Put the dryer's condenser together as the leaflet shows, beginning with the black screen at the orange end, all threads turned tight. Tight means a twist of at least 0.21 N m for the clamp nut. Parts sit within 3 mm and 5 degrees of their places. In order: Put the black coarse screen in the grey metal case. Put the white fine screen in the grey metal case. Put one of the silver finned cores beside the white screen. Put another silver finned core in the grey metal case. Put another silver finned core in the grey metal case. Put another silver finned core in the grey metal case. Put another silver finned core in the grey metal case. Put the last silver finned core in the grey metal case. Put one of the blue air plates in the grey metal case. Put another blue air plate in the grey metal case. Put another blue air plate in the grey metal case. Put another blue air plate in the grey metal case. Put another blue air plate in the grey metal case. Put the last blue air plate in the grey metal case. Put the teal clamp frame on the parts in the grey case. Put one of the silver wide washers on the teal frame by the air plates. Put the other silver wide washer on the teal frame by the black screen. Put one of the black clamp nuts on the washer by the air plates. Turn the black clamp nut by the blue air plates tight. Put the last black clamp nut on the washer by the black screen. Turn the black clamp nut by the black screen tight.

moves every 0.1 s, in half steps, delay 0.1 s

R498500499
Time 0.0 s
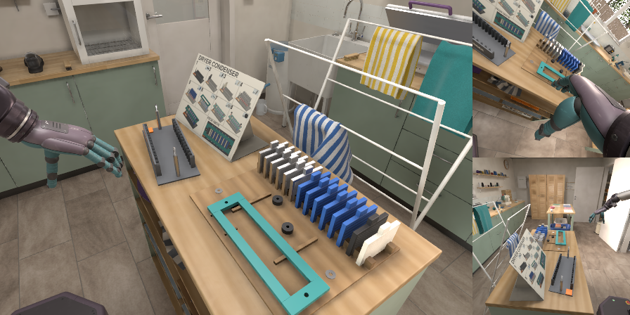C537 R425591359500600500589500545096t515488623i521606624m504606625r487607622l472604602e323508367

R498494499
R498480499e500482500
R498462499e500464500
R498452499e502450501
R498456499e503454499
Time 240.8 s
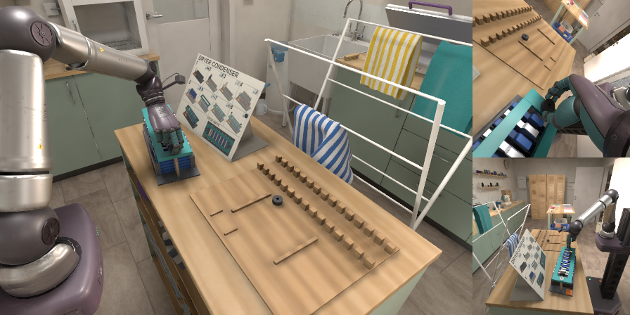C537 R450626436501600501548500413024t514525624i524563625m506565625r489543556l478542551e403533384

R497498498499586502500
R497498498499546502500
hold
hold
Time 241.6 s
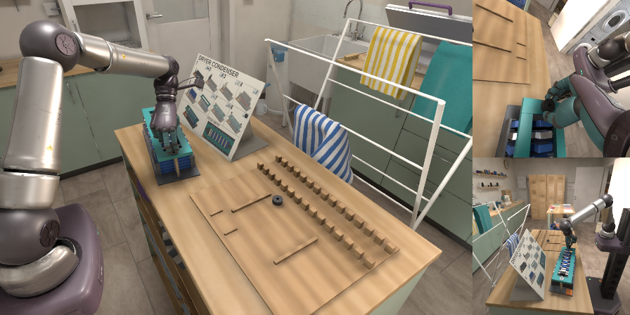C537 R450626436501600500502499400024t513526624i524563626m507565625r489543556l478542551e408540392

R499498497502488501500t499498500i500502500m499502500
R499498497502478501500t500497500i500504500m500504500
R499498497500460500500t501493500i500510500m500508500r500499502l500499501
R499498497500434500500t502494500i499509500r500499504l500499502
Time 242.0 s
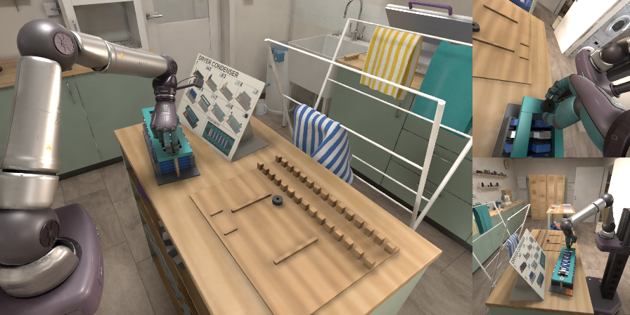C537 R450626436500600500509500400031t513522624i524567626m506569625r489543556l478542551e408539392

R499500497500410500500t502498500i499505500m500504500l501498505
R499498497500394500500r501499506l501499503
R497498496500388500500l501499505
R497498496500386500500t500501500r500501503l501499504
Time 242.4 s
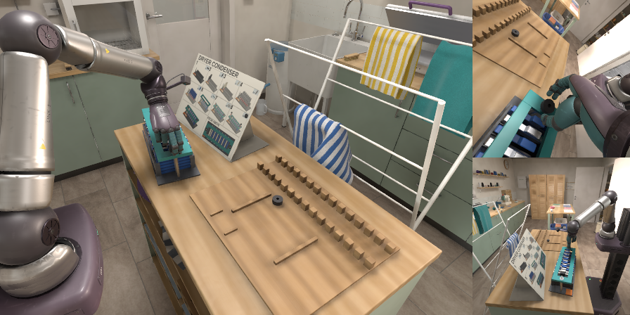C537 R450626436500600500553500415040t515519624i523574626m506574626r490541562l478540555e404535387

R499498497500384500500r500500502l501499503
R499498497500384500500
R497498498501400498500r500499502l500500501
R497498498501432498500
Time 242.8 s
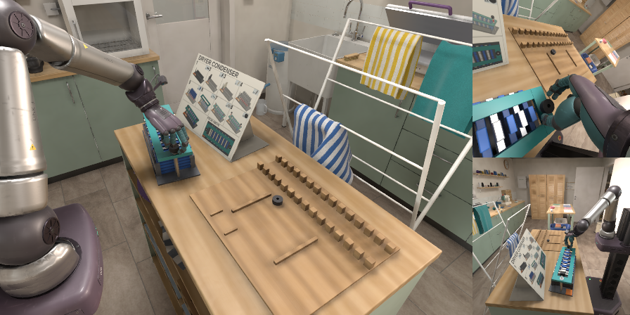C537 R450626436499600500592500462040t515519624i523574626m506574626r490541565l479539559e402527375

hold
hold
hold
hold
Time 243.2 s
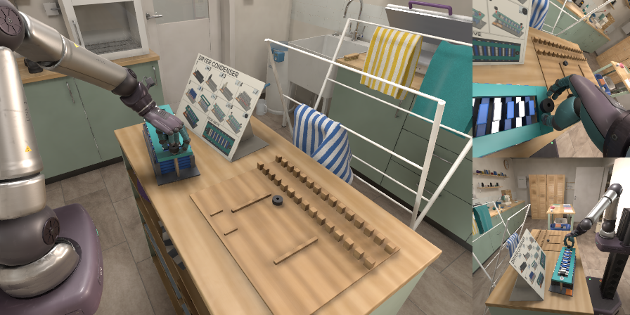C537 R450626436500600500598500483040t515519624i523574626m506574626r490541566l478539560e402524368

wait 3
R501498494
hold
hold
R500500496
hold
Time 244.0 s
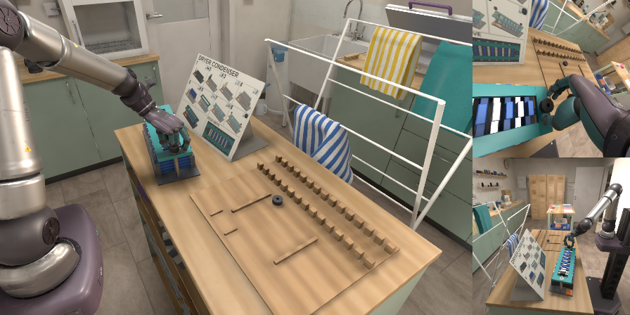C537 R450626436500600500598500483040t515519624i523574626m506574626r490541566l478539560e402523368

hold
R497498501t500505500i500494500m500494500
R496498503
Rt500505500i500493500m500494500
R497500501t500504500i500493500m500494500
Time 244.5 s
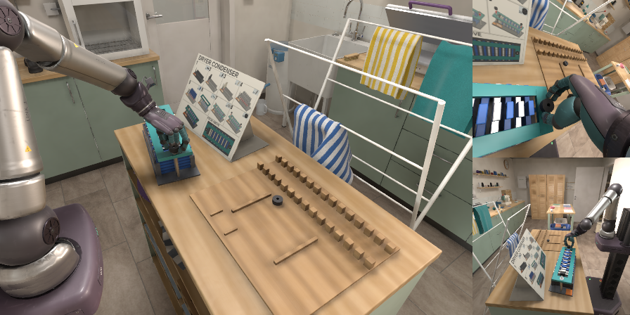C537 R450626436500600500598500483030t515523624i523569626m506569626r490541566l478539560e402523368

Rt500504500i500493500m500494500
Rt501499500i500499499m500494500
Rt501509498i499493498m500496498r500500499l500500499
R497500498500506500500t502520495i498489497m500493496r500500497l501500497
R497498498500538500500t503527491i498485495m499489494
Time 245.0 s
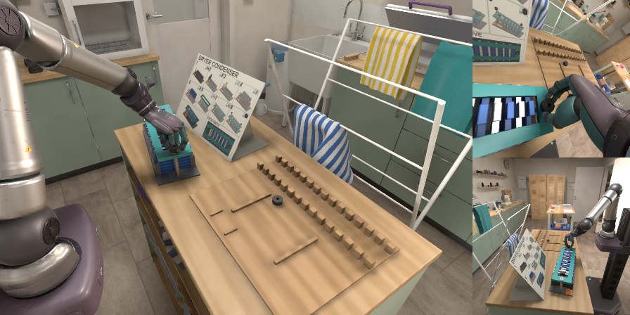C537 R450626436500600500598500483026t515524624i524566626m506565626r490541566l478539559e402524368

R498498499500578500500t503522493i498487496m499490496r500500497l501501497
R499498497500610500500r500500497
R497498496500626500500t505523492i498486495m500489495l500500498
R497498496500630500500t507524492m500488495r500500497l500500498
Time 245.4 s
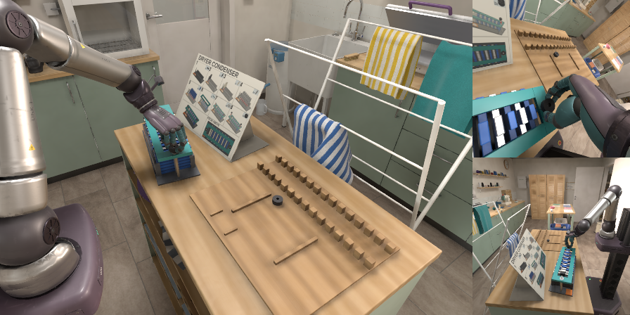C537 R450626437500600500588500453024t512526624i524565626m506565625r490541562l479540556e401527375

R497498498500626500500l500500498
R497498498500592500500t511524493r500501497l500501498
R498498499499554502500
Rt514524493i496487496m499488495r500501498l500501498
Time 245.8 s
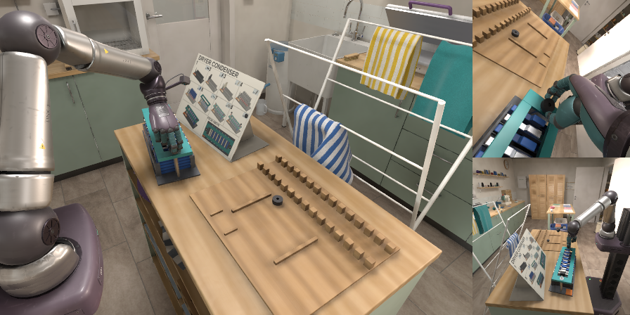C537 R450626436501600500541500409022t508528623i525564625m506565625r490541559l479540553e404535388

hold
Rt515523493i496486496r499501499l500501499
hold
R499498497500508500500t516523492i497484495r500501499
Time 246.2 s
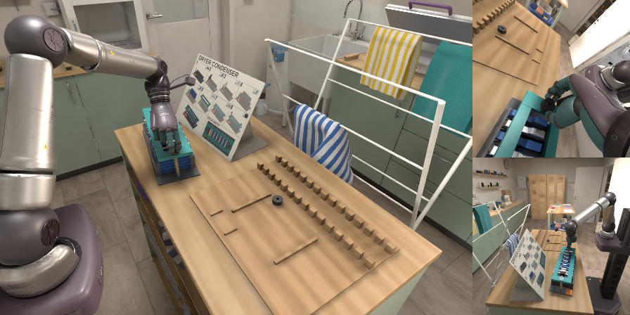C537 R450626436500600499532499405022t508528623i525565626m505565625r490542557l478541551e405537389

R499498497500536500500
R499498497501562498500
R501498498503560499500t516524492i495484494
R501498498502540501500
